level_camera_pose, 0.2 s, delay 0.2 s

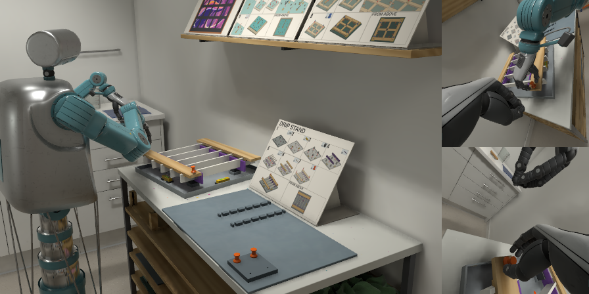R -355 570 1986, 15 99 8, 14 -10 99, 27, tips 15 26 124, 21 67 126, 4 68 125. L -465 474 2061, 0 100 0, -99 0 15, 0, tips 15 -44 123, 23 -49 125, 5 -49 124. Base. Camera 687, -1 28 96, 100 2 0
R411643746515599508514490599027t500500500i500500500m500500500 L384619765500600500401500515000t500500500i500500500m500500500 B500500500

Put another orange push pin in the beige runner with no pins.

R415624737508600502522496597027 Lt503485494i497511495m499504498
